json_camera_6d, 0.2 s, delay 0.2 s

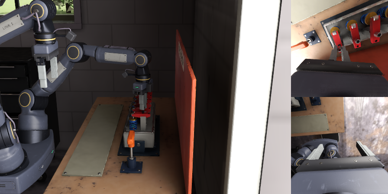R -320 -60 1144, 0 95 31, -4 31 -95, 110. L -11 43 1570, 1 95 32, 45 -28 85, 14. Base. Camera 738, -1 -95 -32
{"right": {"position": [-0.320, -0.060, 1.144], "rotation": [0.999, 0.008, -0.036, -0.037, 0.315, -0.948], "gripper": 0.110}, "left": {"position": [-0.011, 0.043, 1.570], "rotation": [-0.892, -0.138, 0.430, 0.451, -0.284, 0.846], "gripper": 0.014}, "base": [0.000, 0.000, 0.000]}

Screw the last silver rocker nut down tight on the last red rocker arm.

{"right": {"position": [-0.320, -0.060, 1.144], "rotation": [0.999, 0.007, -0.037, -0.037, 0.314, -0.949], "gripper": 0.110}, "left": {"position": [-0.011, 0.048, 1.572], "rotation": [-0.813, -0.182, 0.553, 0.582, -0.259, 0.771], "gripper": 0.000}, "base": [0.000, 0.000, 0.000]}
